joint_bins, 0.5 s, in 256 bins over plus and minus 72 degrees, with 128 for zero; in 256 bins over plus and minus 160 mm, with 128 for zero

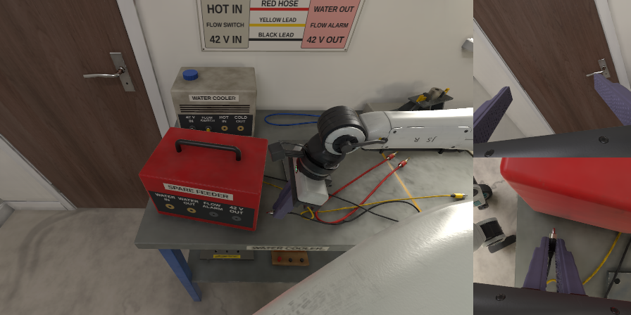R joints 54 81 -68 137 -103 71 0, 325 -260 900, 12 20 -97, 82 -57 -1, 11. L joints 79 70 -11 137 -108 90 28, 423 291 1395, 98 -13 -15, -17 -93 -31, 128. Torso joints 395. Base. Head -29 46. Camera 140 -39 1365, 61 -34 -72, -48 -87 0

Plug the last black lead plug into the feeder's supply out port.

148 96 123 126 138 173 196 0 128 128 128 128 128 128 128 255 128 128 128 128 128 128
